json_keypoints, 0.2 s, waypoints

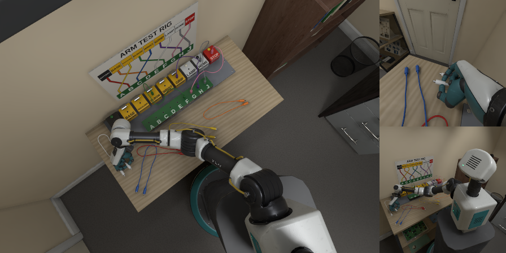R 494 -402 34, -21 49 -85, 92 40 0, 1, tips 18 34 106, 19 57 108, 7 43 66, -10 40 59, -22 40 53. Base. Camera 218 -306 1096, -7 -18 -98, -96 29 1
{"arm": {"points": [519.7, -460.4, 135.0, 484.6, -405.7, 33.5, 503.8, -397.4, 33.6], "thumb": [17.6, 34.4, 106.3], "index": [18.6, 57.0, 107.6], "middle": [6.6, 43.5, 65.6], "ring": [-9.9, 40.3, 59.0], "little": [-21.5, 40.5, 53.1]}, "base": [0.0, 0.0, 0.000]}

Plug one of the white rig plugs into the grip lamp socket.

{"arm": {"points": [520.0, -461.4, 141.7, 485.1, -406.2, 40.5, 503.5, -398.3, 40.5], "thumb": [17.6, 38.8, 104.0], "index": [19.0, 52.8, 105.3], "middle": [6.6, 44.5, 63.6], "ring": [-10.0, 41.1, 57.4], "little": [-21.4, 41.2, 51.8]}, "base": [-0.1, 0.0, 0.000]}
